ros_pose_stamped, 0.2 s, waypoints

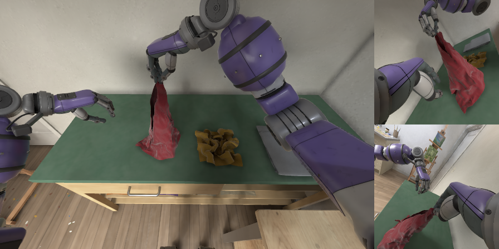R 460 80 495, 6 21 -98, 25 94 22, 0, tips 14 46 121, 16 58 125, 4 50 122, -13 51 122. L 427 277 374, 23 -29 -93, -57 73 -38, 19, tips 14 -29 124, 22 -64 126, 4 -64 125, -13 -64 122. Base. Head 0 49. Camera 90 0 718, 66 0 -75, 0 -100 0
right_pose: {position: {x: 0.4600, y: 0.0797, z: 0.4951}, orientation: {x: 0.127, y: 0.986, z: 0.111, w: 0.014}}
right_gripper: {position: 0.0000}
right_thumb: {thumb_x: 0.0138, thumb_y: 0.0464, thumb_z: 0.1206}
right_index: {index_x: 0.0164, index_y: 0.0576, index_z: 0.1251}
right_middle: {middle_x: 0.0041, middle_y: 0.0499, middle_z: 0.1218}
right_ring: {ring_x: -0.0126, ring_y: 0.0511, ring_z: 0.1218}
left_pose: {position: {x: 0.4270, y: 0.2769, z: 0.3737}, orientation: {x: -0.320, y: 0.928, z: -0.180, w: 0.064}}
left_gripper: {position: 0.0193}
left_thumb: {thumb_x: 0.0142, thumb_y: -0.0294, thumb_z: 0.1239}
left_index: {index_x: 0.0217, index_y: -0.0639, index_z: 0.1262}
left_middle: {middle_x: 0.0035, middle_y: -0.0635, middle_z: 0.1255}
left_ring: {ring_x: -0.0125, ring_y: -0.0641, ring_z: 0.1218}
base: {forward: 0.0000, left: 0.0000, turn_left: 0.000}
head: {pan: 0.001, tilt: 0.851}

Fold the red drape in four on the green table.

right_pose: {position: {x: 0.4610, y: 0.0820, z: 0.5081}, orientation: {x: 0.127, y: 0.985, z: 0.119, w: 0.013}}
right_thumb: {thumb_x: 0.0186, thumb_y: 0.0668, thumb_z: 0.1100}
right_index: {index_x: 0.0194, index_y: 0.0381, index_z: 0.1169}
right_middle: {middle_x: 0.0044, middle_y: 0.0480, middle_z: 0.1209}
right_ring: {ring_x: -0.0126, ring_y: 0.0520, ring_z: 0.1218}
left_pose: {position: {x: 0.4203, y: 0.2775, z: 0.3619}, orientation: {x: -0.320, y: 0.925, z: -0.195, w: 0.068}}
left_gripper: {position: 0.0245}
left_thumb: {thumb_x: 0.0152, thumb_y: -0.0254, thumb_z: 0.1239}
left_index: {index_x: 0.0207, index_y: -0.0689, index_z: 0.1252}
left_middle: {middle_x: 0.0035, middle_y: -0.0685, middle_z: 0.1255}
left_ring: {ring_x: -0.0125, ring_y: -0.0691, ring_z: 0.1218}
